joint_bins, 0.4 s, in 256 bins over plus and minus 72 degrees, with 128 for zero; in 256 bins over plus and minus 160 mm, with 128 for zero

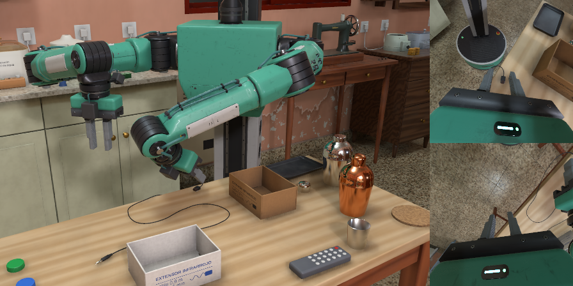R joints 89 39 -77 93 -91 102 -126, 630 -206 929, 0 0 -100, 0 100 0, 28. L joints 95 -1 -114 57 131 -111 32, 564 7 839, -65 26 -71, 38 93 0, 36. Torso joints 504. Camera 1542 287 1308, -91 -21 -35, -22 97 0

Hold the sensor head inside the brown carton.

128 128 128 128 128 128 128 66 127 129 128 129 127 129 128 84 128
